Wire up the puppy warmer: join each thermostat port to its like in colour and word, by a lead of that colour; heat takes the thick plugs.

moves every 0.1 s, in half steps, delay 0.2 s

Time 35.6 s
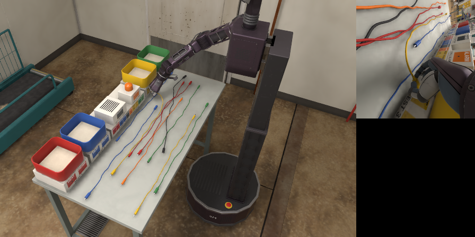C545 R472809620469587539459525412003t515527590i516548592m506537553r491536547l482535543e546732648

R496498500
R493500501
R493500501
R495498502
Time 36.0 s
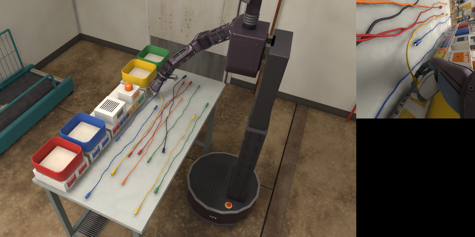C545 R471809621467586539459524412003t515527590i516548592m506537553r491536547l482535543e546731648

R496498500t501509497i501491495
Rt501510496i501489494
Rt501512495i502488493
Rt501513493i501487491
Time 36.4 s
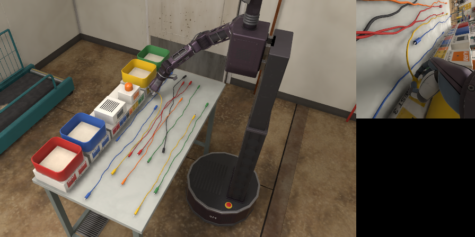C545 R471809621467586539459524412003t515528590i517548592m506537553r491536547l482535543e545731647

Rt501515492i501485490
Rt502516491i504484489
Rt502518490i503483487
R500500500506498511500t502519490i503482487
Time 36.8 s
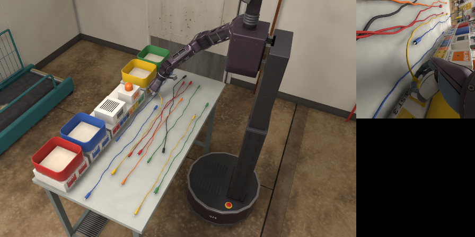C545 R471809621467586539459524412003t515528590i516548592m506537553r491536547l482535543e545731647

R499500502511494522500t502519489i504482486
R494498504509494519500
R487496510t502517491i503483488
R480494511t503519489i504481486
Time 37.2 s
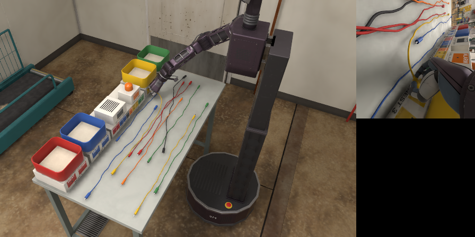C545 R470809622458580542459525412002t515528590i516548592m506537553r491536547l482535543e548733648

R475496513501500503500
R479496513
Rt500517492
R487496510
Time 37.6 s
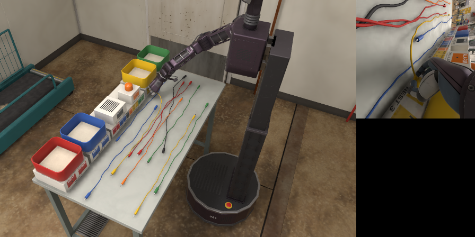C545 R469809622457580542460525412001t518529588i516548592m506537553r491536547l482535543e547733647

R489496506
hold
hold
R497498503t500514494i503484490
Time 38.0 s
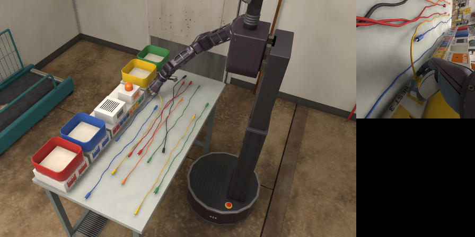C545 R469809622457580542460525412001t517529588i516548592m506537553r491536547l482535543e547733647

R503498499t500505498i501493497
R503498499t500499500i500501500
R503498499499502497500t500497500i500503500
R504498495494504489500t500496501i500504500
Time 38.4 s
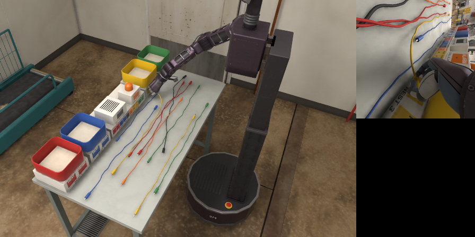C545 R469809622456579542459525412003t517528589i516549593m506537553r491536547l482535543e548734648

R508498492489506478500t500496501i500503499e474476500
R509498489488508471500t500499499e468472498
R511498489488508471500t500501499i500503499m500500501r500499501l500499501e473478493
R508498490491504481500t498501500i499502500m500499505l500500502
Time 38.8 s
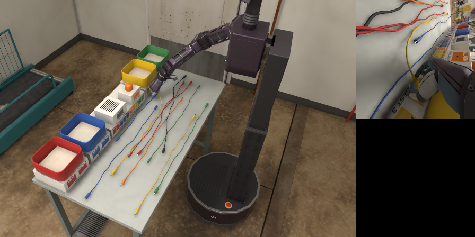C545 R471809621468586539459525412009t517524589i516553592m506537553r491536547l482535543e544730648

Rt498500501m500500505r500498505l500499503
Rt498499501m500500505r500499504l501497504
R501500498t499499501m499500505l501498504
Rt499499501r500500502l501499503
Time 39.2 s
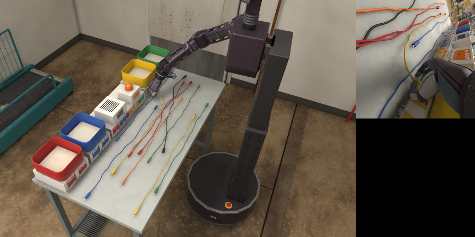C545 R472809620476590536459524412009t515525589i515555592m506537558r491534551l482534546e542729647

Rl500500502
Rt500505500i501495500m500500501r500500503l500500502
R501500498500502500500t500505500
R501502498i500495500
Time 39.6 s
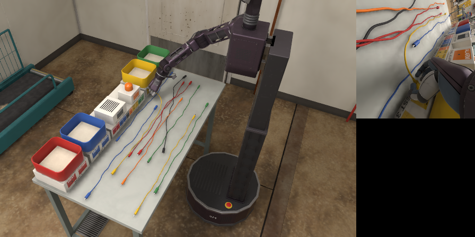C545 R472809620476590536459524412008t515525590i515554592m505537562r491534553l482532549e542729647

Ri500495500
R502500496i501495500
Rt500496500i501495500
R500498500i501495499
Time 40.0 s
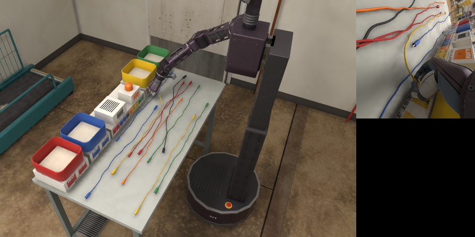C545 R472810620476590536459524412000t515529590i516547592m505537562r491534555l482533550e542729647

R497496503t500504498i500496497l501500499
R492496508t501511496i501493495m500500497r500500498l501500498
R486496507501500503500t501515493i502490492
R478496511r500500498l501500498
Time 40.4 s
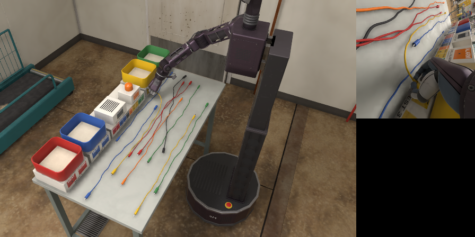C545 R472810621476590536459524412000t515528590i516544591m505537561r491534554l482533549e542729646

R472496516t501513494i502489493m500500497r500500498l501500498
R469496517r500500498
Rm500500497r500500498l500500498
R484498513
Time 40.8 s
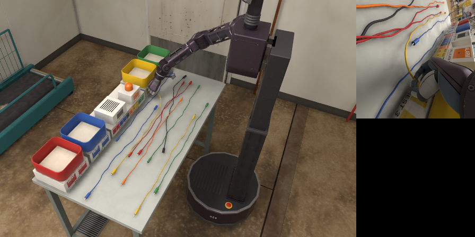C545 R470809621475590536459524412000t516530589i517544591m505537557r492534552l483532547e541729644

R493498506m500500498r500500498l500500498
R499498502
Rm500500498r500501498l500501499
hold
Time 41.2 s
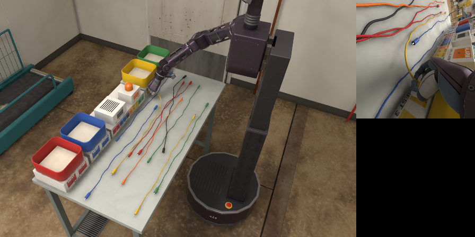C545 R470809621475590537459524412000t516530589i517544591m505537555r492534550l483533545e542729646

hold
R498498499m500501499r500501499l500501499
Rt500507496i501493495m500500501r500500501l500500501
R502492496t499498501i499504499m500500505l501499502
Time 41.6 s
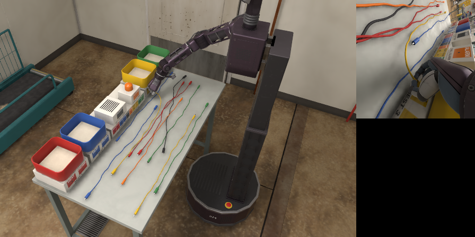C545 R471809621475590537458524412000t516531589i517544591m505537553r492535548l482534544e542729646

R507482494t498492501i498512500m500499508r500499506l500499504
R519470495500506500500t498490502i497513500m500500507r500500504
R538464498499514502500t499492501i498509501r500500503l500500503
R556460506498528506500t500497500r500500502
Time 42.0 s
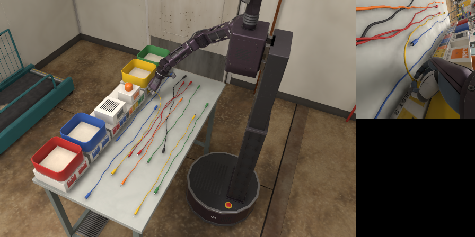C545 R472807621476590537457524413009t514524590i515555591m505536561r492534553l482533547e543728649

R570464514497540507500
R580468522498550510500l500500501
R584476526498556510500i500499500r500500501l500500501
R588484528499558513500l500500501
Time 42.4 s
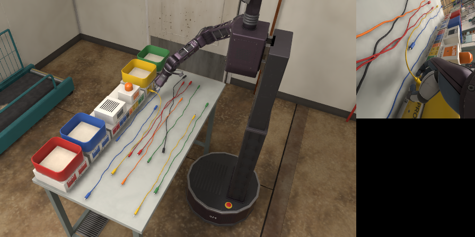C545 R487799625482589541433520428014t514521591i514558591m505537562r492534555l482533549e557730660

R590490528501560513500e587526519
R590496528502558512500e580524509
R590500528502560510500e575522503
R590502528504560510500
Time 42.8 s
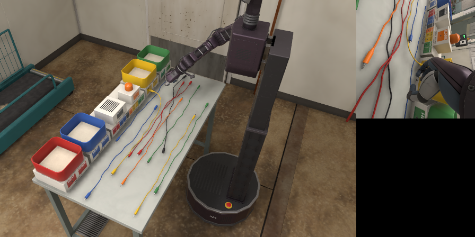C545 R502797630490588546411513455014t514521590i514557591m505537562r492534555l482533550e574735664

R586502527507558509500
R574504524505548509500
R560506518504540506500
R549508512504534506500e567540458
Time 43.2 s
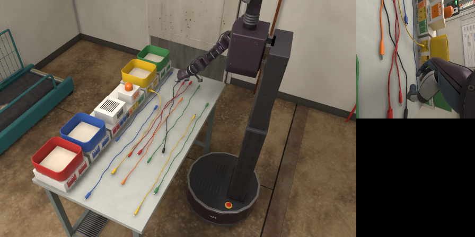C545 R519797636503587549401508492014t514521590i514557591m505537562r492534555l482533550e587739663

R554518516507538505500e597564421
R569534522507544503500e611566399
R574544524509546504500e594546404
R569548522509544504500e573532411
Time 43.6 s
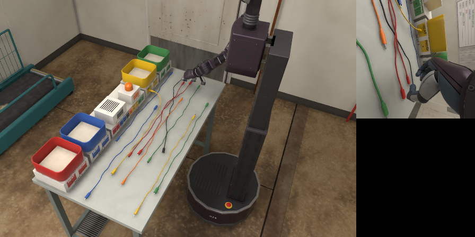C545 R532801640514586550403503522014t514521590i514557591m505537562r492534555l482533550e603748651

R552542515507534503500e551522430
R535530510506524502500e531514450
R517516505504512502500e516508472
R506508500
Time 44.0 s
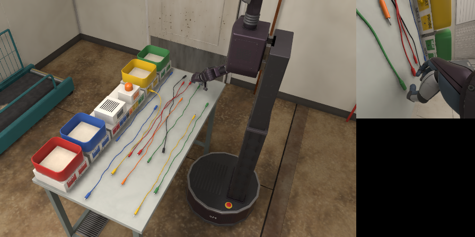C545 R542808644523584549410499543014t514521590i514557591m505537562r492534555l482533550e614753637

hold
hold
hold
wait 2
R496500498
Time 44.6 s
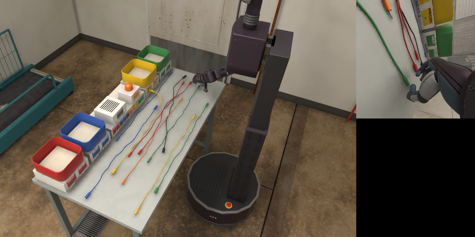C545 R543809644523584549410499543014t514521590i514557591m505537562r492534555l482533550e615753636

R496500500
hold
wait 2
R499516497498500499500t500505500i500495500e502504486
R499532497499498497500e505510472
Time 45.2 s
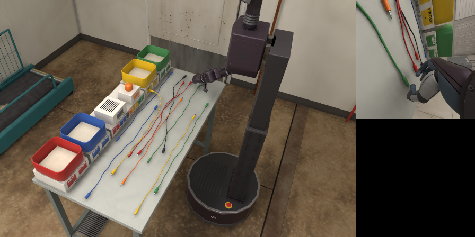C545 R542809644523584549410499543013t514521590i514557592m505537562r492534555l482533550e615753636

R501538498i500495500e505512463
R499532497i500495500e504510465
R499522497t500501500i500495500e504506476
R499512497t500502500i500495500
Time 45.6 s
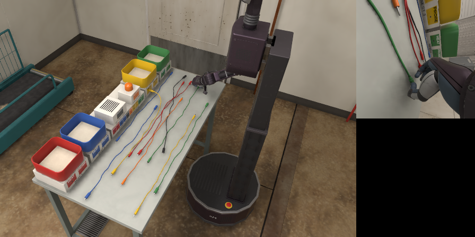C545 R543816644524584549410501543005t514526591i515551592m505537562r492534555l482533550e615755630

R501506498t500503500i500495500
hold
Rt500499500i500499500
Rt501504498i501496498m500500499r500500499l500500499
